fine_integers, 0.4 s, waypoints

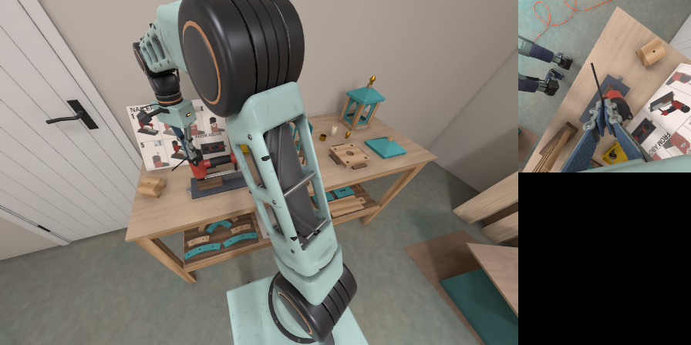R 510 203 233, 0 0 -100, 68 74 0, 3. Base. Camera -3 111 619, 66 -20 -72, -30 -96 0
50988,20279,23286,-11377,-29283,-62,295,0,0,0

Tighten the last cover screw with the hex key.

50951,19976,23311,3196,-31250,-50,100,0,12,0
